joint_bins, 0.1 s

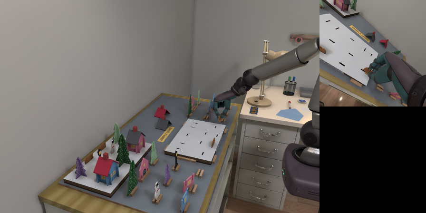R joints 30 3 2 120 41 29 -63, 455 -131 92, 3 0 -100, 100 4 3, 0, tips 15 38 124, 24 53 125, 6 51 125, -9 40 59, -21 40 54. Torso joints 542. Base. Camera 282 1044 631, 36 -85 -39, -92 -39 0

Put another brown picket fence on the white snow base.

123 124 134 134 118 120 148 1 128 128 128 128 128 128 128 128 128 128 128 128 128 128 128 128 128 128 128
